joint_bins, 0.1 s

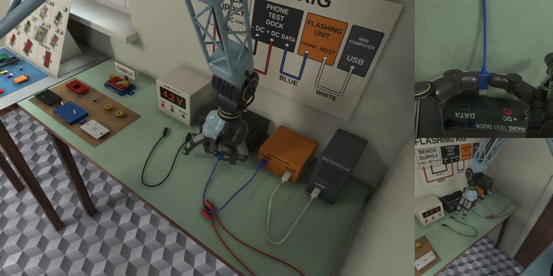R joints 23 52 18 104 -20 27 -103, 704 -74 29, 1 9 -100, -33 94 9, 9, tips 0 -17 158, 30 99 175, 0 15 159, -30 101 173. Torso joints 581. Camera 248 -457 676, 52 50 -69, 71 -70 3

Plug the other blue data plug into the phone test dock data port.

128 129 128 124 129 129 129 0 128 128 128 128 127 128 128 128 128 128 127 129 128
